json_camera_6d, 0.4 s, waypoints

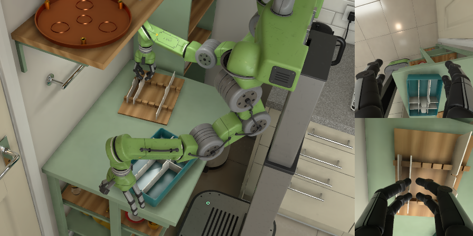R -154 -203 2158, -8 70 71, 98 17 -5, 8, tips 19 -12 146, 18 12 146, -18 12 147, -18 -12 146. L -187 265 1538, -8 69 72, -80 -47 37, 126, tips 18 74 147, 18 -74 147, -18 -74 147, -18 74 147. Base. Camera 2269, 8 -70 -71
{"right": {"position": [-0.154, -0.203, 2.158], "rotation": [0.157, -0.698, 0.699, 0.985, 0.166, -0.054], "gripper": 0.008, "thumb": [0.019, -0.012, 0.146], "index": [0.018, 0.012, 0.146], "middle": [-0.018, 0.012, 0.147], "ring": [-0.018, -0.012, 0.146]}, "left": {"position": [-0.187, 0.265, 1.538], "rotation": [-0.595, 0.547, -0.589, -0.800, -0.473, 0.370], "gripper": 0.126, "thumb": [0.018, 0.074, 0.147], "index": [0.018, -0.074, 0.147], "middle": [-0.018, -0.074, 0.147], "ring": [-0.018, 0.074, 0.147]}, "base": [0.000, 0.000, 0.000]}

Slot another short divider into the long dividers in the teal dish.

{"right": {"position": [-0.159, -0.231, 2.185], "rotation": [0.259, -0.681, 0.685, 0.962, 0.242, -0.122], "gripper": 0.009, "thumb": [0.019, -0.013, 0.147], "index": [0.018, 0.012, 0.147], "middle": [-0.018, 0.012, 0.147], "ring": [-0.018, -0.012, 0.147]}, "left": {"position": [-0.187, 0.265, 1.538], "rotation": [-0.595, 0.546, -0.589, -0.800, -0.472, 0.370], "gripper": 0.126, "thumb": [0.018, 0.074, 0.147], "index": [0.018, -0.074, 0.147], "middle": [-0.018, -0.074, 0.147], "ring": [-0.018, 0.074, 0.147]}, "base": [0.000, 0.000, 0.000]}
